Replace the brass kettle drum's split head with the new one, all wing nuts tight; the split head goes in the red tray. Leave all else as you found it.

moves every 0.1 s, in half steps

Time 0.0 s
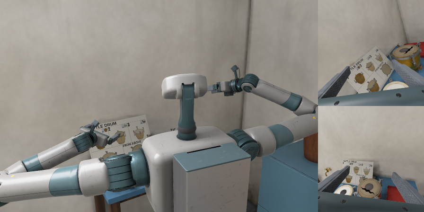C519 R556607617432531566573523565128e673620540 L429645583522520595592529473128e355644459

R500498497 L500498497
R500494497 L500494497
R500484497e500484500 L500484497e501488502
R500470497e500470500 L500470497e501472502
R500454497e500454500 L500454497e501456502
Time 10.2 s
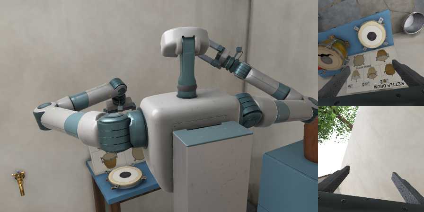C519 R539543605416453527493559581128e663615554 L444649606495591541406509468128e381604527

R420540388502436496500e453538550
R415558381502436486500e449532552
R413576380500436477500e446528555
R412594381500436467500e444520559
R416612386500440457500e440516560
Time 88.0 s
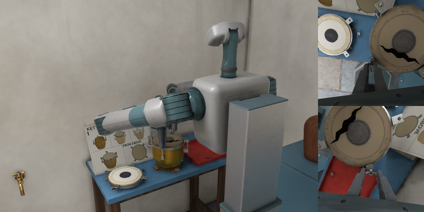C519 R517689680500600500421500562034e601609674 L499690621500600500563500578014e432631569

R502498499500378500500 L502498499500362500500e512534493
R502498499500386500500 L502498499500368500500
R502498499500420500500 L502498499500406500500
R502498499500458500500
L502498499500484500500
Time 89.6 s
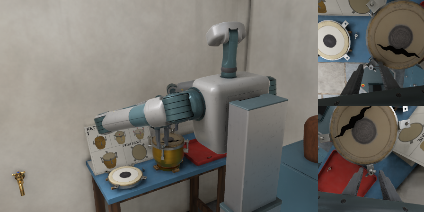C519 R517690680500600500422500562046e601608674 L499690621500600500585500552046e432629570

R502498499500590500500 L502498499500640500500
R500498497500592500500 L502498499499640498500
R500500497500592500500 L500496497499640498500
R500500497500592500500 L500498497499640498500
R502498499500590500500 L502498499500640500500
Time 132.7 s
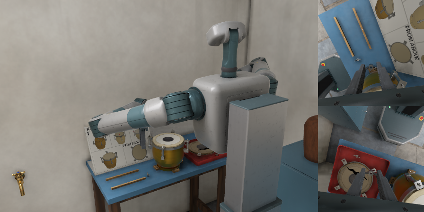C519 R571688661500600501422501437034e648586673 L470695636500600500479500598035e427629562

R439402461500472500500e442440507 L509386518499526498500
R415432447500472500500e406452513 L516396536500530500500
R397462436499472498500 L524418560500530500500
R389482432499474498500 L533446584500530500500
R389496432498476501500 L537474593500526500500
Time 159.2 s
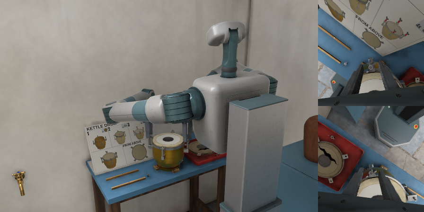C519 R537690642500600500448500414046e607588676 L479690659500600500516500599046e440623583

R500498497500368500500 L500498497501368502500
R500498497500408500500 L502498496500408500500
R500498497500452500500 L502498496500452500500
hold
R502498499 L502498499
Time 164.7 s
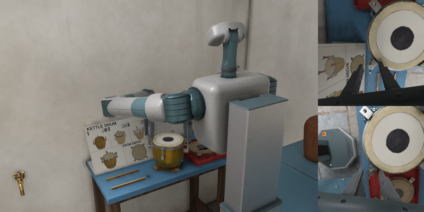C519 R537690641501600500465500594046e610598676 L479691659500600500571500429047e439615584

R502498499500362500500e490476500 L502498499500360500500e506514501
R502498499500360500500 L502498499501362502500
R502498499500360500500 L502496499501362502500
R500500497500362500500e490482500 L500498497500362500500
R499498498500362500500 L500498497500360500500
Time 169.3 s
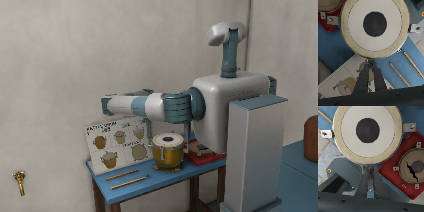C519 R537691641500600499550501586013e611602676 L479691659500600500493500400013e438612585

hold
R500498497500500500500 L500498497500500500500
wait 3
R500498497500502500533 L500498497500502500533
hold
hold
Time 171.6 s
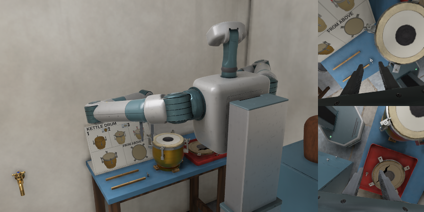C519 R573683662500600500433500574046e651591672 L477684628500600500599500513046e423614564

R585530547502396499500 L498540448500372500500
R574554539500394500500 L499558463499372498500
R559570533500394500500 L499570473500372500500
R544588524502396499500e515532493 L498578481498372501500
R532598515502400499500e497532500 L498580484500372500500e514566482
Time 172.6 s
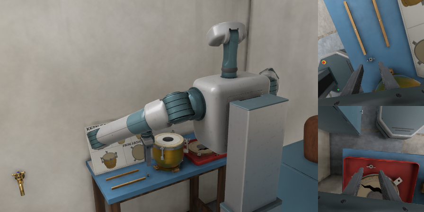C519 R590720672500600499410499457046e661604668 L477719619501600499468501595046e427641551

R502560499 L498578494501476502500
R500534497 L498546497
L500520497
hold
hold
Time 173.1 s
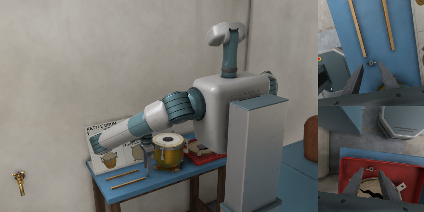C519 R590726672500600500410500456046e658608668 L476727619500600500462500592046e429646549

R499508498 L502510499502498499500
R499522498 L502522499502496499500
R498534497501502502500 L502536499
R499540498 L500540500500496500500
R499540498 L500540497
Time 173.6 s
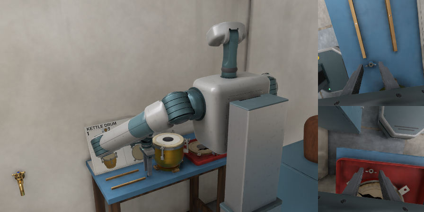C519 R590732672500600500410500456046e657611668 L477733619501600500460500592046e431649549

R499534498500500500500 L499534498
R500520497 L500522497
R500508497
hold
hold
hold
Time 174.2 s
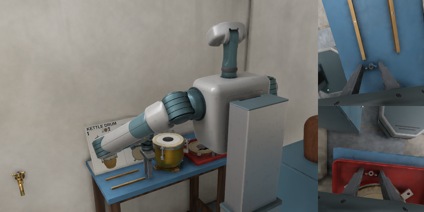C519 R590736672500600500410500456046e656614668 L477737619500600500459500591046e432651549

hold
hold
R500498500
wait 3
R499498498500500500460 L499498498500500500460
R500498497500500500460 L499498498500500500460
R500498497500500500460 L499500498500500500465
hold
R500486497 L500492497
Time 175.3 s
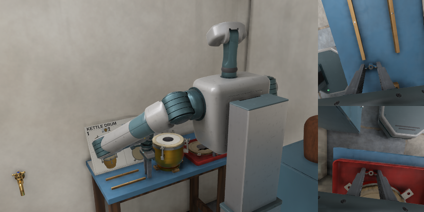C519 R590736672500600500410500456034e656614668 L476737619500600500459500591035e432651549

R500466497e502476503 L500482497e494488505
R497432500 L500462497e489478506
R494400499 L500442497
R489378499 L500424497
R482370499499498498500 L500412500500502500500
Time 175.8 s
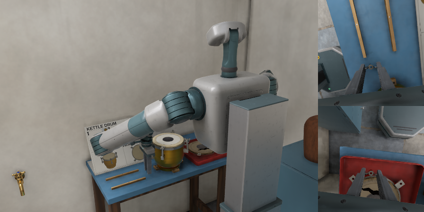C519 R589721672499600501410500456034e659605668 L476728619500600500459500591035e430647549

R474366500 L502406499500506500500
R472366499499498498500 L502404499498514501500
R470366501499498498500e497432502 L503406498498522501500e489472511
R470366501e492432503 L504404499500530500500e482446522
R460370501500496500500e479436506 L508406497500538500500
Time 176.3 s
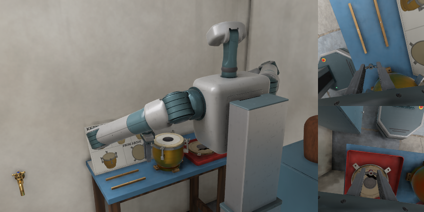C519 R583693673500600500411500455034e661591668 L477708619500600500470500595035e426639551

R443380502e459440512 L506402498500542500500
R420404504 L509406498497546500500
R395434509500498500500 L507404499499546498500
R376464511 L510406500499548498500
R366484511500496500500 L514406499500548500500
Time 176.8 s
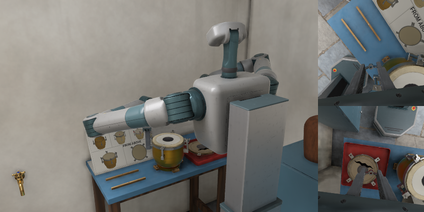C519 R565674675500600500412500453034e647581672 L479688620500600501503499600035e422626556

R365494509e363498523 L527414499500550500500
R365496509e363500516 L548428500500554500500
R366498511501498502500e359504509 L568450503500554500500
R365498512 L583472506500552500500
R369500511501498502500 L581492506498544501500
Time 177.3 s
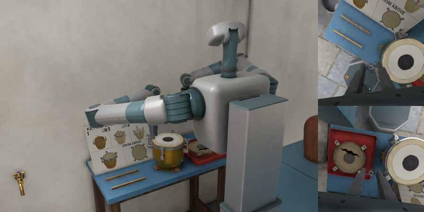C519 R536673677501600499412500452034e617581676 L489674620500600501541499591035e425618566

R376502511 L566508504500534500500
R404512507501498502500 L547518501500522500500
R438526502 L527526499
R473530501 L512524499
R493522501
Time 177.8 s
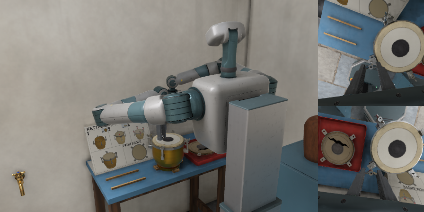C519 R517677679501600499413500451034e599586674 L498678621500600500556500583035e430621572

hold
R502500499501500502500
L500498497
hold
R502500499 L500500497
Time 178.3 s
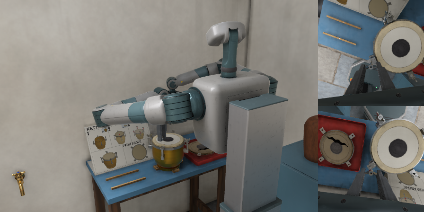C519 R517679679500600500413500451034e599587674 L498679621500600500556500583035e430622572

R503514498 L503514498
R504532499 L505530496
R503542498 L505542496
R502544499 L503542498
R502534499 L500536497
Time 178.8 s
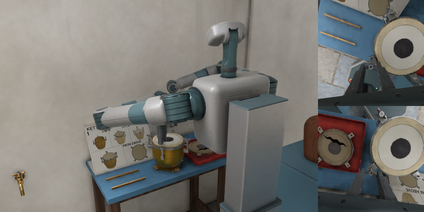C519 R517685679500600500413500451034e598591674 L499685621500600500555500583035e431625571

R502524499 L500524497
R502512499 L500512497
R502506496
hold
hold
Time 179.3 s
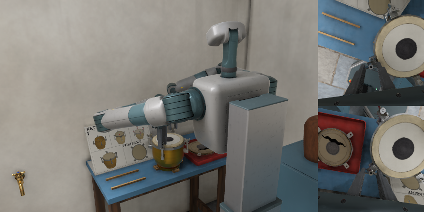C519 R517688679500600500413500451034e598593674 L499688621500600500555500583035e431627570

R502498499
hold
R502500499 L502502499
R502504499 L502508499
R502508499500516500500e489500499 L502510499500516500500
R502506499500544500500e489498499 L502506499500544500500
R502500499502578499500 L500502497500580500500
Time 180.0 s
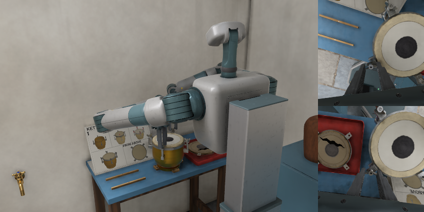C519 R517690679500600500409500459035e597592674 L499690621500600501563499578035e431627570

R500498497502608499500 L500500497500610500500e493468508
R500498497500628500500 L500502497500628500500
R500498497500638500500 L500502497500638500500
R500498497500640500500 L500502497500640500500
R500498497500640500500 L502502499500640500500
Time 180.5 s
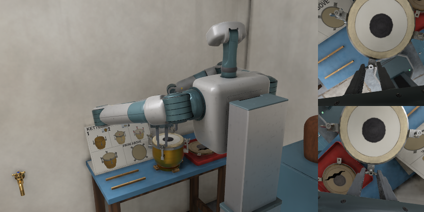C519 R517690679500600501412500547034e597592674 L499690621501600500600499498035e430621571

R500498497500640500500e493494498 L503502498500640500500
R500498497500640500500 L503502498500640500500
R500498497500640500500 L503502498500640500500
R500498497500640500500 L503502498500640500500e499466511
R500498497500640500500 L503502498500640500500
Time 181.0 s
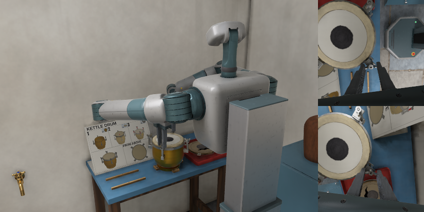C519 R517690679501600500496500600034e596590674 L499690621501600500549500413035e429614573

R500498500500640500500 L503502498500640500500
R500498500501640502500e493492498 L503502498500640500500
R500498500501640502500 L502502496500640500500
R500498500501640502500 L503502495500640500500
R500498500500640500500 L503502495500642500500
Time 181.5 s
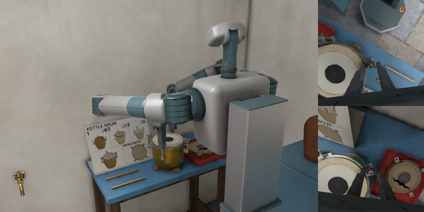C519 R517690679500600499584500554034e595589674 L499690621500600500449500414035e429609575

R500498500500640500500 L503502495500642500500e506474511
R500498500502640499500 L503502495498640501500
R501498502502640499500 L503502495498640501500
R503498500502642499500 L501502494498640501500
R503498500502616499500 L501502494498616501500
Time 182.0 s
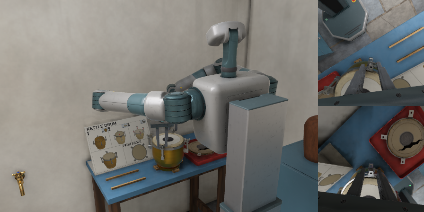C519 R517690679500600499589500454034e594587673 L499690621500600500400500501035e430603576

R503498500502572499500 L501502494498570501500
L501502494498530501500
hold
hold
hold
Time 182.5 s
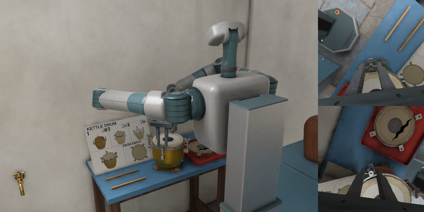C519 R517690679500600500570500429034e594586673 L499690621500600500405500532035e430602577

L502498499500500500500
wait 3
R503498500500484500512 L500500497500482500511
R503498500500462500500 L501502494500462500500
R503498498500424500500 L501502494500424500500
R502498496500392500500 L502500496500394500500
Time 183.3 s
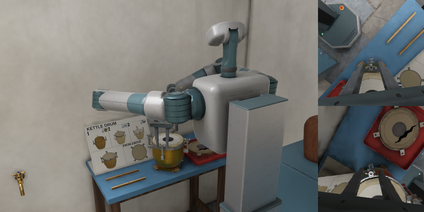C519 R517690680500600500583500444046e594587673 L499690621500600500401500513046e430603576

R502498496500372500500 L500498497500372500500
R500498497500364500500 L500498497500364500500e503522498
R502498499500362500500 L502498499500360500500
R502498499500360500500e497512500 L502498499500360500500
R502500499500360500500 L502498499500360500500
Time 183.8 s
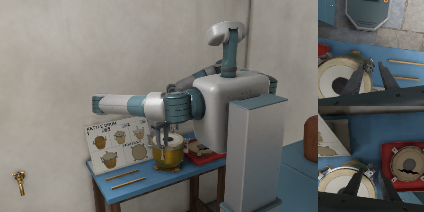C519 R517690679501600500592499539046e595589674 L499690621500600500435500424046e429608575

R500498497498360501500 L502498499500360500500
R500498497498360501500 L502498499500360500500
R502498499500360500500e500508500 L502498499500360500500e499522493
R502498499500360500500 L502498499501360502500
R502498499500360500500 L502498499501360502500
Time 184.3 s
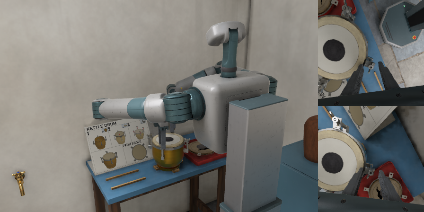C519 R517690679501600500512500599046e596591674 L499690621500600499533499406046e429614573

R502498499500360500500 L502500499500360500500
R502498499500360500500 L502500499500360500500
R500498497500360500500e498508501 L502498499500360500500
R502498496500360500500 L502498499501360502500
R502498499500360500500 L502498499501360502500
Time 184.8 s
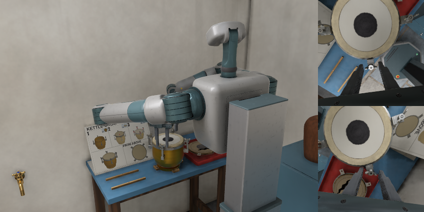C519 R517690679500600501420500560046e597592674 L499690621501600500598499482046e430621572

R502498499500360500500 L502498499501360502500
R502498499500360500500e497506500 L502498499500362500500e507532492
R502496499500360500500 L502498499500362500500
R502496499500360500500 L500498497500360500500
R502498499500368500500 L502500499501368502500
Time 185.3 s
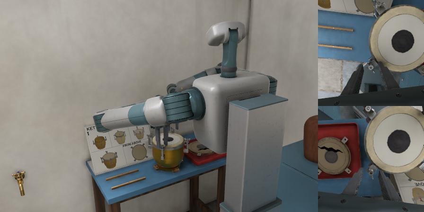C519 R517690679500600500408500461046e597593674 L499690621501600500566499575046e431628570

R503498498500408500500 L502500499501406502500e506520498
R503498498500452500500
L502498499500484500500
R500498497
L500498497
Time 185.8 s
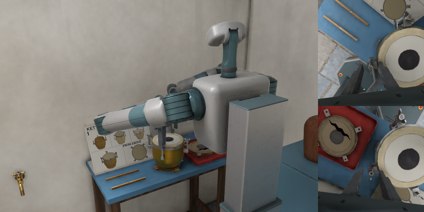C519 R517690679499600500431500428046e598594674 L499690621500600501529499596046e432630569

hold
R500498497500508500460 L500498497500508500460
R502498499500524500460 L502498499500524500460
R502498499500552500471e489494499 L502498499500552500472
R502498499500588500500 L502498499500588500500
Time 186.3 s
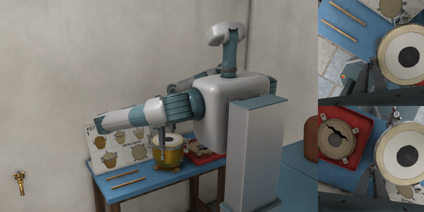C519 R517690679500600500422500437014e598594674 L499690621500600500541499591014e432630569

R502498499500616500500 L502498499500614500500
R502498499500630500500 L502498499500628500500
R502498499500634500500 L502498499500632500500
R502498499500634500500 L500498497500634500500e495464509
R502498499500634500500 L500498497500634500500
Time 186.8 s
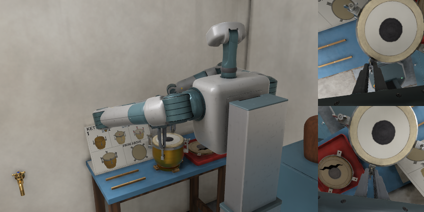C519 R517690679500600500403500524014e597593674 L499690621501600500597499523014e430624571

R502498499500634500500 L500498497500634500500
R502498499500634500500 L500498497500634500500
R503498500500634500500e489498499 L500498497500634500500
R503498500500636500500 L500498497500634500500
R502498499500636500500 L500498497500634500500
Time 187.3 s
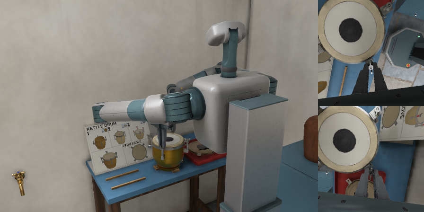C519 R517690679500600500467500595014e596592674 L499690621501600500572499431014e430617572

R502498499500636500500e489498499 L500498497500634500500
R503498498500634500500 L500498497500632500500
R503498498500634500500 L500498497500632500500
R503498498500634500500e490492497 L499498498500634500500
R503498498500634500500 L499498498501634502500e501474512
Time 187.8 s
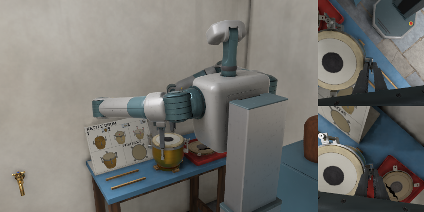C519 R517690679500600500562500578014e596590674 L499690621501600500481500402014e429611574

R502498499500634500500 L499498498501634502500
R502498499500636500500 L499498498501634502500
R502498499500636500500 L499498498500634500500
R502498499500634500500 L500498500500634500500e503470510
R502498499500634500500 L500498500501634502500
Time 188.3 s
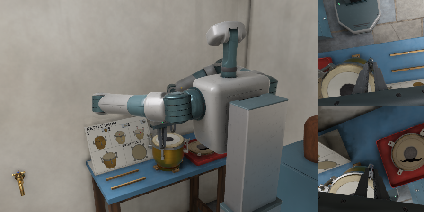C519 R517690679500600500599500489014e595588674 L499690621500600500407500463014e429606576

R502498499500610500500 L500498500501610502500
R502498499500568500500 L500498500501566502500
R502498499500530500500 L502498499500528500500
hold
hold
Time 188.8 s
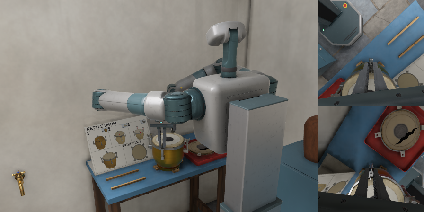C519 R517690679500600500582500443014e595587673 L499690621500600500401500511014e430603576

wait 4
L503498500
hold
hold
R502498499500474500532 L503498500501474502532
R502498499500446500500 L503498500501446502500
R502500499500410500500 L502500499500410500500
R500498497500384500500 L503500498500384500500
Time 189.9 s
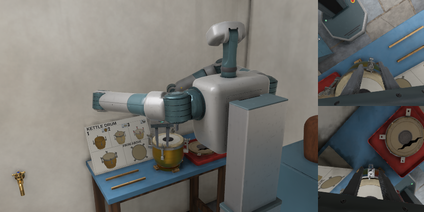C519 R517690680500600500594500466046e595588674 L499690621500600500401500485046e430604576

R500498497500368500500e497512500 L500498497500368500500
R500498497500362500500 L502498499500362500500
R503498498500360500500 L500498497500360500500e501524494
R500498497500360500500 L502498499500360500500
R500498497500360500500 L500498497500360500500
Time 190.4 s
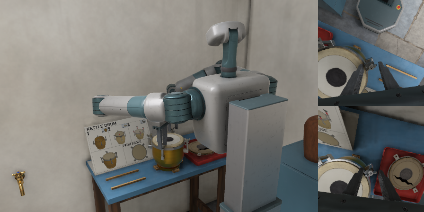C519 R517690679501600500579500562046e596590674 L499690621500600499460499408046e430610575

R500498497500360500500 L502498499501360502500
R502498499500360500500e497508500 L503498498501360502500e502522496
R502498499500360500500 L503498498501360502500
R502498499498360501500 L503498498500360500500
R500498497498360501500 L502500499500360500500
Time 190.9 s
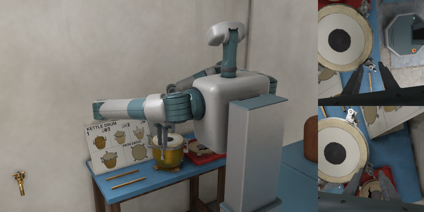C519 R517690679500600500486500599046e596591674 L499690621500600499559499420046e430615573

R500498497500360500500 L502498499500360500500
R502498499500360500500e496506501 L502498499501360502500
R502498499500360500500 L502498499501360502500
R502498499500360500500 L500500497501360502500
R500498497500360500500 L502498499500360500500
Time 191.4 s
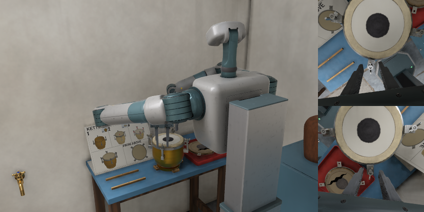C519 R517690679500600500407500538046e597592674 L499690621500600500599500511046e431623571

R502500499500360500500 L502498499500360500500e507532492
R502498499500360500500 L502498499500360500500
R502498499500360500500 L502498499501360502500
R502498499500360500500e494504499 L502498499501360502500
R500498497500368500500 L500498497501368502500e511532494
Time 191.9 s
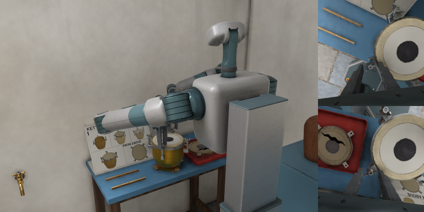C519 R517690679500600500421500439046e597594674 L499690621500600500540499592046e432630570

R500498497500406500500 L500500497500408500500
L500498497500452500500
hold
L502498499
hold
hold
